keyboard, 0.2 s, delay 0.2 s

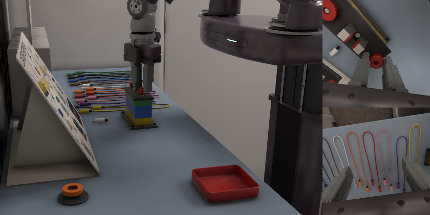R -56 205 1493, 0 100 0, 33 0 -94, 94. L -49 296 1150, 0 100 0, 82 0 -58, 27. Base. Camera 1264, 0 29 96, 100 -1 0

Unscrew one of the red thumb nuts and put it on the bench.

L> d2 r12 s6 e5 x4
